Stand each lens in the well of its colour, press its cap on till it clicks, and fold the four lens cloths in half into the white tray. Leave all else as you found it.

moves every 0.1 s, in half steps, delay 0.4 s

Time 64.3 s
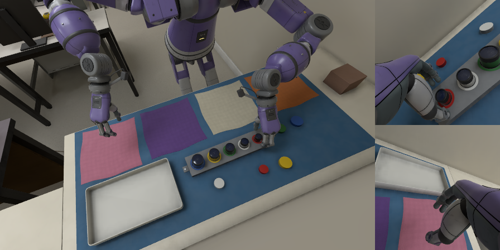C557 R419633338501600500480500402050t515514625i524579626m506579626r490540566e394541416 L556655331500600500480500598060t515490625i524416625m507415625r490460566e607601407

L554486525e538482540
L558494527500498500500e536484543
L557500529e534488547
L557502529502498501500
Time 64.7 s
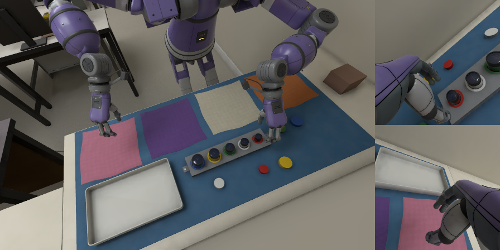C557 R419633338501600500480500402050t515514625i524579626m506579626r490540566e394541416 L560648334500600500479500598063t515492625i524414625m507414625r490460566e610598409

L556510526
L553520525500498500500
L541538521500498500500
L529550515500498500500
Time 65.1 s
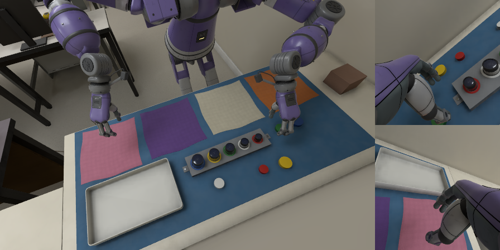C557 R419633338501600500480500402050t515514625i524579626m506579626r490540566e394541416 L572647339500600500478500598063t515492625i524414625m507414625r490460566e618595418

L512552506500498500500
L505548503
L500540500e495512497
L500534500
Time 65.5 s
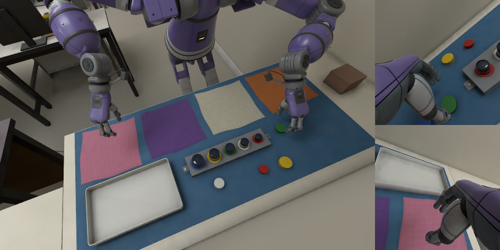C557 R419633338501600500480500402050t515514625i524579626m506579626r490540566e394541415 L582652344500600500477500597063t515492625i524414625m507414625r490460566e623596427

L498522499
L499516502500498500500
L500508500
hold
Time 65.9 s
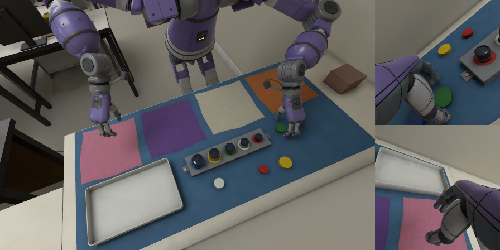C557 R419633338501600500480500402050t515514625i524579626m506579626r490540566e394541415 L583661344500600500476500597063t515492625i524414625m507414625r490460566e622600428

hold
hold
Lt500496500i500505500m500505500
hold
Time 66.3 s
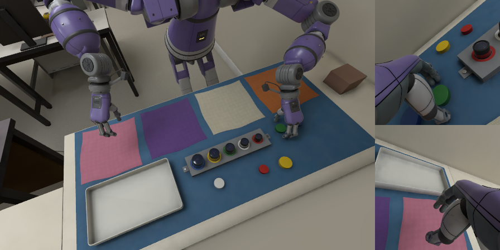C557 R419633338501600500480500402050t515514625i524579626m506579626r490540566e394541415 L583664344500600500475500597063t515492625i524414625m507414625r490460566e622601428

Li500505500m500505500
Lt500496500i500505500m500505500
Lt500496500i500505500m500505500
Li500505500m500505500
Lt500496500i500505500m500505500
Lt500496500i500505500m500505500
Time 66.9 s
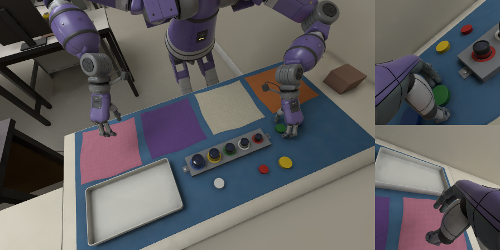C557 R419633338501600500480500402050t515514625i524579626m506579626r490540566e394541415 L583664344500600500475500597054t515489625i524419625m507419625r490460566e621601428

Lt500495500i500505500m500505500
Lt500495500i500505500m500505500
Lt500495500i500505500m500505500
Lt500499500i500501500m500502500
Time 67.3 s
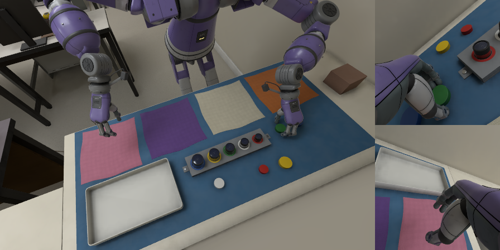C557 R419633338501600500480500402050t515514625i524579626m506579626r490540566e394541415 L583664344500600500475500597045t515485625i524425625m507425625r490460566e622601428

Lt501489498i499504499m499504498r500500499
Lt501479495i499508498m499508497r500500497
Lt502472492i498512496m499512495
Lt502474493i498513497r500500497
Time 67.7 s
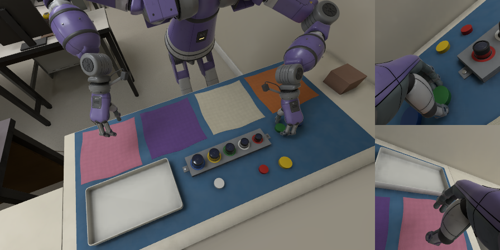C557 R419633338501600500480500402050t515514625i524579626m506579626r490540566e394541415 L583664344500600500475500597037t515482625i524430626m507431626r490460566e622601428

Lt502474493i498515496m500514495r500500497
hold
Lr500500497
hold
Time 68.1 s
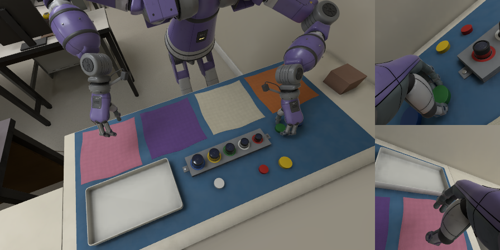C557 R419633338501600500480500402050t515514625i524579626m506579626r490540566e394541415 L583664344500600500475500597033t515479624i524430625m506431625r490460563e622601428

Lm500513496r500499497
L500496500
L500488500500502500500
L500476500r500499499
L500466500500502500500
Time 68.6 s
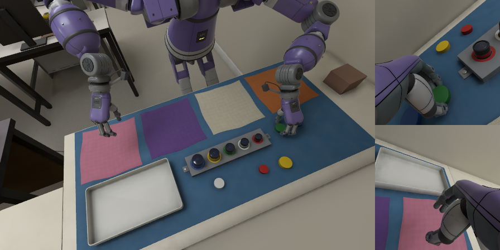C557 R419633338501600500480500402050t515514625i524579626m506579626r490540566e394541415 L583664344500600500475500597033t515480624i524431625m506431625r490460559e621601428

L500456500500504500500
L498446499r500499499
L491438495500504500500
L476436490500506500500e499470479
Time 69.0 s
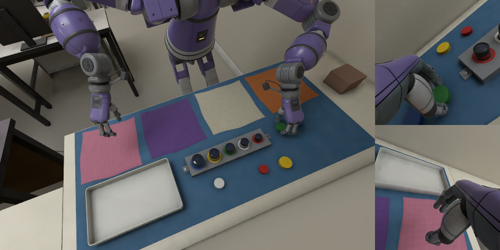C557 R419633338501600500480500402050t515514625i524579626m506579626r490540566e394541415 L583663344500600500476500597033t515480624i524431625m506431625r490459557e622600428

L458444481502506501500e490476463
L441468474502506501500e477490448
L427486467500506500500e467502441
L424498468500506500500
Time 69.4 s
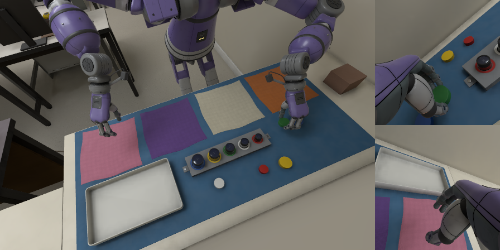C557 R419633338501600500480500402050t515514625i524579626m506579626r490540566e394541415 L582651344500600500478500598033t515480624i524431625m506431625r490457556e623596428

L423498465500506500500
L424500468500504500500
L424500468500504500500
L426500469498506499500e450502448
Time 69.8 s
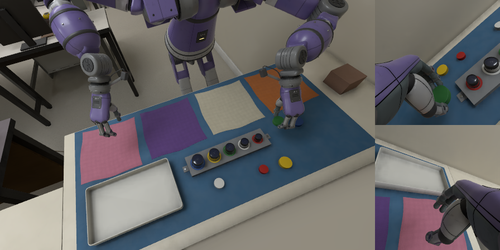C557 R419633338501600500480500402050t515514625i524579626m506579626r490540566e394541415 L571644339500600500483500598033t515480624i524431625m506431625r490457556e619593419

L424500468498506499500t501474493e448498449
L425500466500506500500
L424502468500506500500
L424500468499506502500
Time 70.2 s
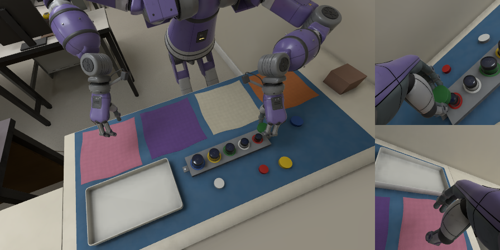C557 R419633338501600500480500402050t515514625i524579626m506579626r490540566e394541415 L555643333500600501486499599033t515480624i524431625m506431625r490457556e609595407

L430506471499506502500
L441514474
L457524483498504499500e463506481
L478530491
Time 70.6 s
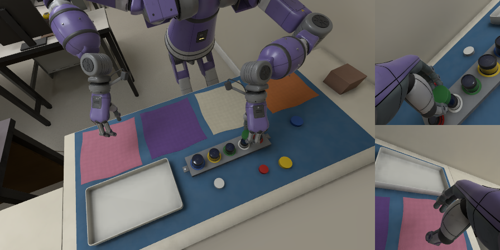C557 R419633338501600500480500402050t515514625i524579626m506579626r490540566e394541415 L540643326500600501490499600033t515480624i524431625m506431625r490457556e598595397

L493528496500502500500
L498524499
L500514500500502500500
hold
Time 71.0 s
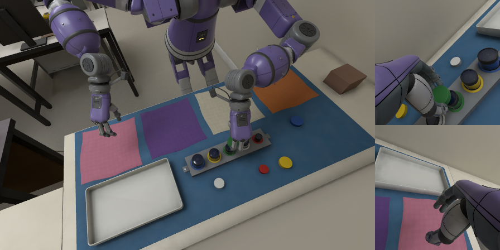C557 R419633338501600500480500402050t515514625i524579626m506579626r490540566e394541415 L527646321500600501494499600033t515480624i524431625m506431625r490457556e587597391

hold
L500500500
hold
L500502500497500501500
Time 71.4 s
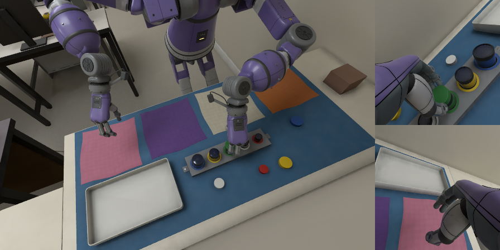C557 R419633338501600500480500402050t515514625i524579626m506579626r490540566e394541416 L526651321500600501495499600033t515480624i524431625m506431625r490457556e586599391

L500502500496500503500
L500504500496500503500
L501504498
L500506500
L500506500
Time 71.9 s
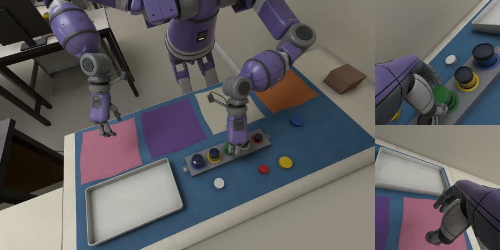C557 R419633338501600500480500402050t515514625i524579626m506579626r490540566e394541416 L526651321500600499495501600033t515480624i524431625m506431625r490457556e586599391

L500506500
L501506498
L500508500
L500508500
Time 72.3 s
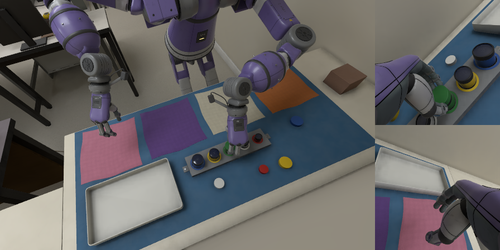C557 R419633338501600500480500402050t515514625i524579626m506579626r490540566e394541416 L526652321499600498495502600033t515480624i524431625m506431625r490457556e586600392

L500506500
L500508500
L500512500
L500512500
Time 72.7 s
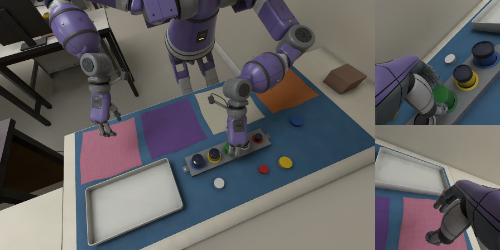C557 R419633338501600500480500402050t515514625i524579626m506579626r490540566e394541416 L526654320499600498495502600033t514480624i524431625m506431625r490457556e586601392

L500512500
L500500500
hold
hold
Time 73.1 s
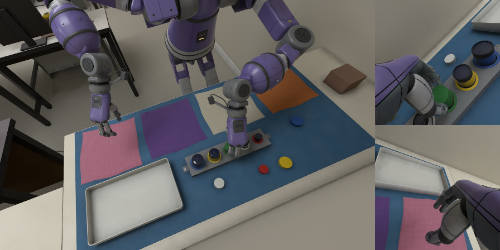C557 R419633338501600500480500402050t515514625i524579626m506579626r490540566e394541416 L526654320499600498495502600033t514480624i524431625m506432625r490457556e586602392

hold
hold
Lt503473493m500513495
L500504500t505462487i497519494m499518492
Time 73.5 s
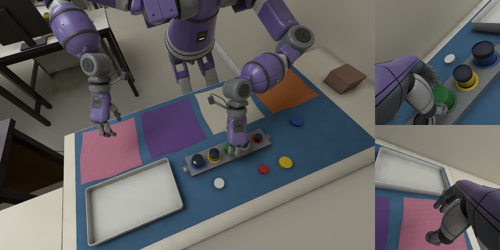C557 R419633338501600500480500402050t515514625i524579626m506579626r490540566e394541415 L526654320499600498495502600033t514480624i524432625m506432625r490457556e586601392

L500510500t506459484i497521493m499520491
L500514500t506458484m499521491
L500516500m499520491
L500518500i497521493
Lt506458483
L502518501
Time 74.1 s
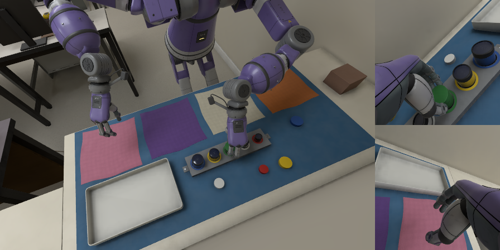C557 R419633338501600500480500402050t515514625i524579626m506579626r490540566e394541416 L526654320499600498495502600032t514479624i524432625m506432625r490457556e586602392

L502518501
L502520501
hold
hold
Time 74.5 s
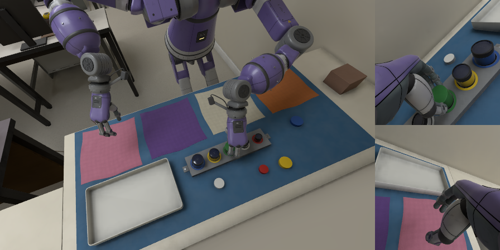C557 R419633338501600500480500402050t515514625i524579626m506579626r490540566e394541416 L526655320499600498496502600032t514479624i523432625m505433624r490457556e586602392

hold
L500516500
L500514500
L500510500
L500508500
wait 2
L500504500
L500498500
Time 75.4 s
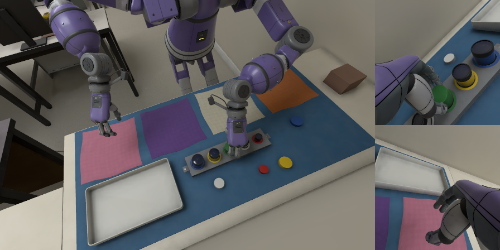C557 R419633338501600500480500402050t515514625i524579626m506579626r490540566e394541416 L526655320499600498495502600032t514479624i523432625m505433624r490457556e586602392

L500494500
L500490500
Lt503458483m501518493
hold
hold
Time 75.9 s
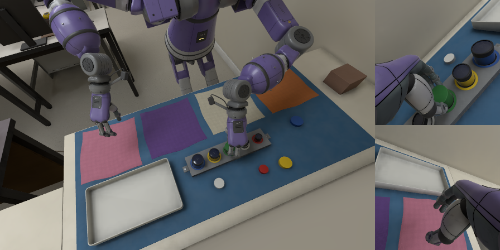C557 R419633338501600500480500402050t515514625i524579626m506579626r490540566e394541416 L526655320499600498495502600032t515479624i523432625m505433624r490457556e586602392

L500502500
L500506500m499520491
L500508500
L500506500
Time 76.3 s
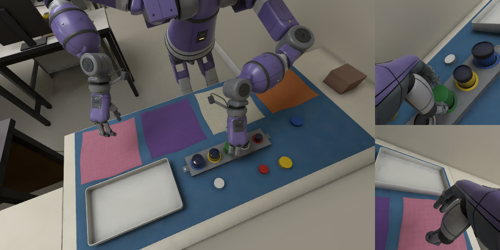C557 R419633338501600500480500402050t515514625i524579626m506579626r490540566e394541416 L526653320499600498495502600032t515479624i523431625m506433625r490457556e586602392

hold
hold
Lt502478494i499511497m499510496
Lt500501500i500501500m500501500
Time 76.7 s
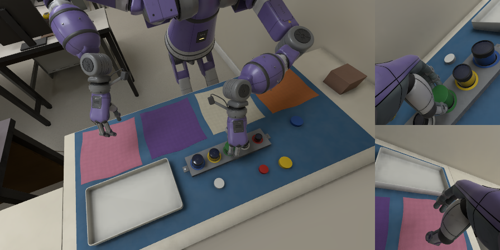C557 R419633338501600500480500402050t515514625i524579626m506579626r490540566e394541416 L526654320499600498495502600032t515479624i523431625m506432625r490457556e586602392

Li500499500m500499500
Lt500501500i500498500m501498500
Lt500500499i500498500m500498500
Lt500501500i500497500m500497500
Lt500506500i500492500m500492500r500501504
Lt500509500i500489500m500489500r500502506
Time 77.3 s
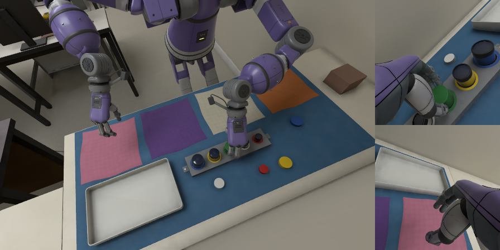C557 R419633338501600500480500402050t515514625i524579626m506579626r490540566e394541416 L526655320499600498495502600035t515482624i523431625m506432625r490457556e586602392

Lt501506500i500492500r500503507
Lt501502500r500501505
Lr500500504
Lt500499500
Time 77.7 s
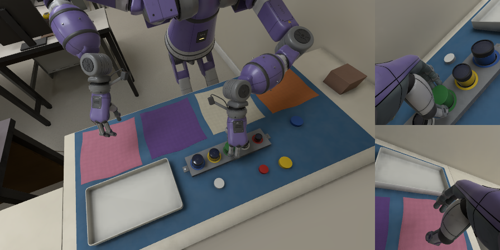C557 R419633338501600500480500402050t515514625i524579626m506579626r490540566e394541416 L526655320499600498495502600042t514484624i523426625m506427625r490457557e586602392

Lt500499500r500500502
hold
hold
L500492500t500505500i500494500m500494500
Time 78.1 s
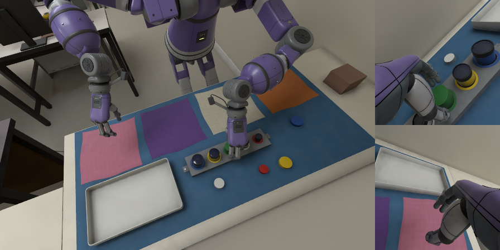C557 R419633338501600500480500402050t515514625i524579626m506579626r490540566e394541416 L526655320499600498495502600056t515490624i523418625m506418625r490460564e586602392

L500480500500498500500t500507500i500493500m500493500
L502466501t500506500
L507460504500496500500
L524458510500496500500
L545462518500496500500e540476514
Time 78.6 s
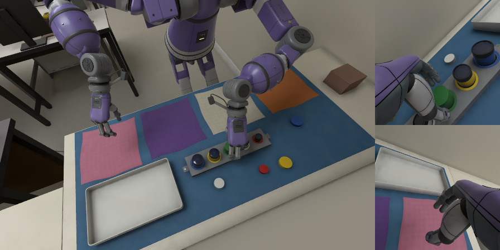C557 R419633338501600500480500402050t515514625i524579626m506579626r490540566e394541416 L526654320499600498495502600060t515491624i523415625m506415625r490460566e586602392

L566476529501494498500e558480527
L579490534503494499500e565490540
L585498536502494501500e567498550
L588500538502494501500e568496555
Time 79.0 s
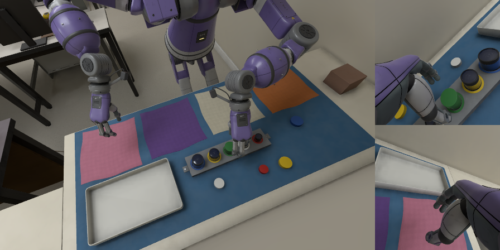C557 R419633338501600500480500402050t515514625i524579626m506579626r490540566e394541416 L530645322499600498493502600068t515495624i523412625m506412625r490460566e588599392

L590502539502494501500e565494558
L588500538501494498500e559492560
L586498537501494498500e554490561
L586500537503494499500e550488564
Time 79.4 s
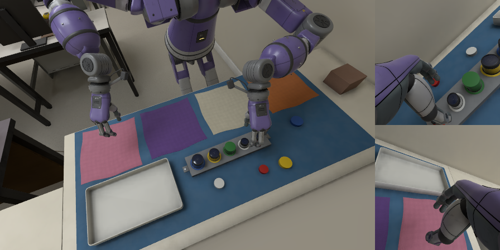C557 R419633338501600500480500402050t515514625i524579626m506579626r490540566e394541416 L546643329499600498488502599068t515495624i523412625m506412625r490460566e601596400

L586502537502494501500
L588500538500492500500
L590502539500492500500
L586500537502494501500
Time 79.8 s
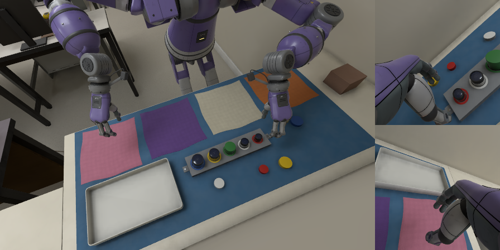C557 R419633338501600500480500402050t515514625i524579626m506579626r490540566e394541416 L564643336500600499484501599068t515495624i523412625m506412625r490460566e614595412

L589502537503494499500
L586506535501494498500e525482565
L573530533500494500500e518488557
L561552526500494500500e509504543
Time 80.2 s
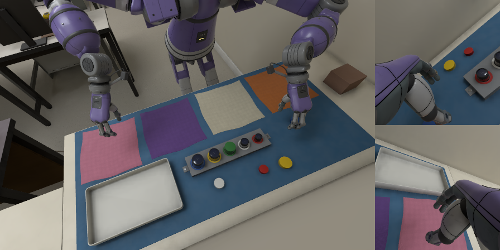C557 R419633338501600500480500402050t515514625i524579626m506579626r490540566e394541416 L582643344499600499479501598068t515495624i523412625m506412625r490460566e623593427

L537568516503494499500
L515566505501494498500
L502556501500496500500
L498546499500496500500
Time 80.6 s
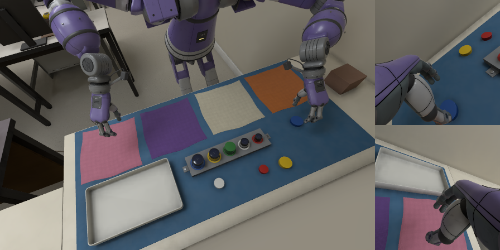C557 R419633338501600500480500402050t515514625i524579626m506579626r490540566e394541416 L597645350500600499476501597068t515495624i523412625m506412625r490460566e629590440

L500534500
L500524500
L500512500
hold
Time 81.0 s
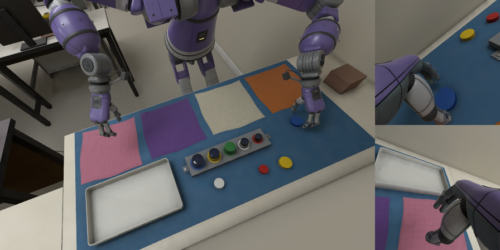C557 R419633338501600500480500402050t515514625i524579626m506579626r490540566e394541416 L602660352500600500472500596068t515495624i523412625m506412625r490460566e628595442

hold
hold
Lt500493500i500505500m500505500
hold
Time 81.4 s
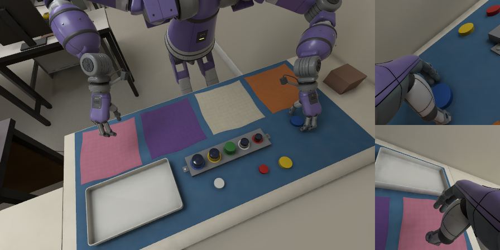C557 R419633338501600500480500402050t515514625i524579626m506579626r490540566e394541416 L602664352500600500471500596068t515495624i523412625m506412625r490460566e628597442

Li500505500m500505500
Lt500495500i500505500m500505500
Lt500496500i500505500m500505500
Lt500496500i500505500m500505500
Lt500496500i500505500m500505500
Lt500496500i500505500m500505500
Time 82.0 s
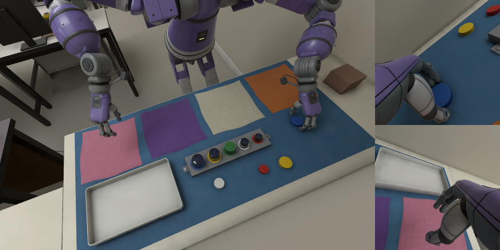C557 R419633338501600500480500402050t515514625i524579626m506579626r490540566e394541416 L602664352500600500471500596058t515489624i523416625m506416625r490460566e627597442

Lt500496500i500505500m500505500
Lt500501500i500499500m500501500
Lt501487498i500506499m500505499r500500499
Lt502473494i499513498m500511497r500500497
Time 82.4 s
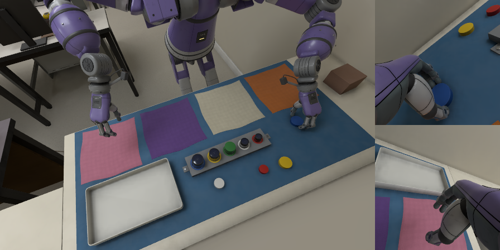C557 R419633338501600500480500402050t515514625i524579626m506579626r490540566e394541416 L602664352500600500471500596047t515485624i523422625m506422625r490460566e627597442

Lt503462488i498519495m500517494
Lt503465489i498518496r500500497
Lt503464488i498520495m499519493r500500497
Lm499519494
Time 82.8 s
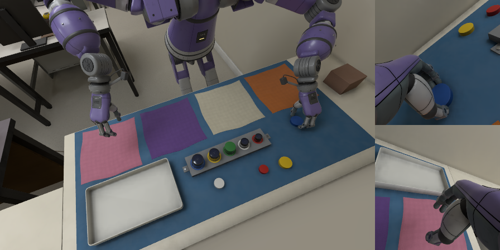C557 R419633338501600500480500402050t515514625i524579626m506579626r490540566e394541416 L602664352500600500471500596043t515483624i524424625m506425625r490460566e628597442

Lr500500497
hold
Lt503464488r500499497
L500496500
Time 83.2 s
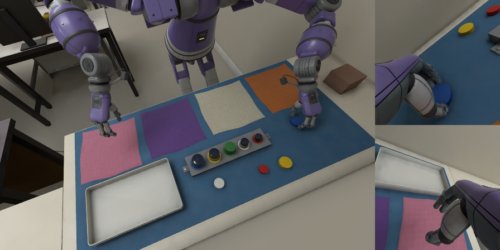C557 R419633338501600500480500402050t515514625i524579626m506579626r490540566e394541416 L602664352500600500471500596041t515481624i524425625m506426625r490460561e627597442

L500488500
L500476500500502500500r500499498
L500466500500504500500
L500454500500504500500
L498444499500504500500
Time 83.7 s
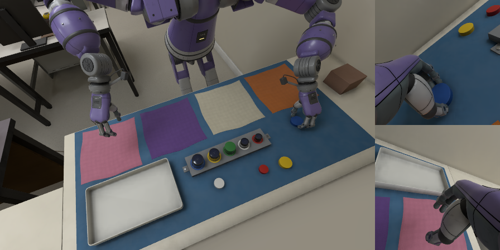C557 R419633338501600500480500402050t515514625i524579626m506579626r490540566e394541416 L602664352500600500471500596040t515481624i524425625m505426625r490459558e628597442

L489440495500506500500e506470496
L474436489500508500500
L456446480500508500500
L439470474502508501500
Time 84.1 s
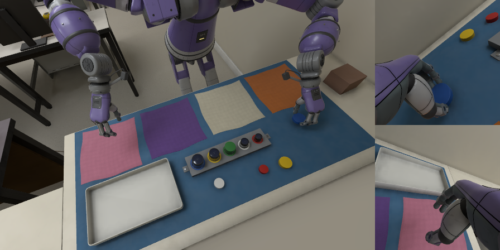C557 R419633338501600500480500402050t515514625i524579626m506579626r490540566e394541416 L602657352500600500473500596040t515481624i524425625m505426625r490458556e628595443

L428488470502508501500
L424496468500508500500
L422498467500508500500e475510440
L422500467500508500500e471508438
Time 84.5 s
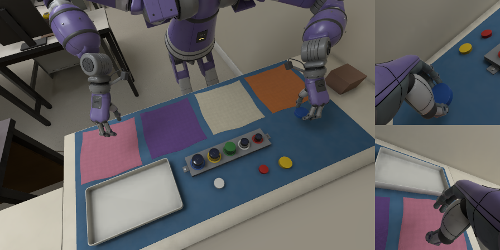C557 R419633338501600500480500402050t515514625i524579626m506579626r490540566e394541416 L597645350500600500477500597040t515481624i524425625m505426625r490458556e629590440

L422500467500508500500e468508439
L423500470500508500500e465510442
L422500469498508499500e462508442
L422500467498508499500
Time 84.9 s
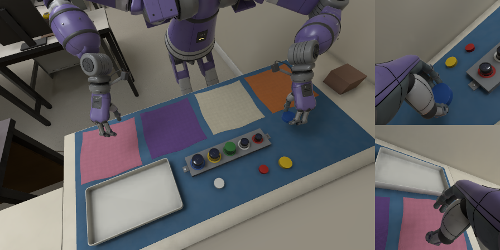C557 R419633338501600500480500402050t515514625i524579626m506579626r490540566e394541415 L582643344500600500483499599040t515481624i524425625m505426625r490458556e624592428

L424500468500508500500
L422500467499508502500
L426500469499508502500
L422500469500508500500e448500449
